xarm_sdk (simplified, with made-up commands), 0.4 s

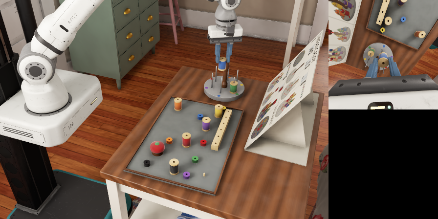R 602 328 960, -1 0 -100, -89 -46 1, 27. Base. Camera 841 -811 1595, -31 74 -60, 93 36 -3
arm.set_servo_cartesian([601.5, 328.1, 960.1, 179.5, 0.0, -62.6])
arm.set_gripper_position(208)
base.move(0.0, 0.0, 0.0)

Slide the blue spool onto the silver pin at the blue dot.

arm.set_servo_cartesian([602.9, 342.8, 955.3, 179.7, 0.2, -62.6])
arm.set_gripper_position(161)
base.move(-0.1, 0.0, 0.0)
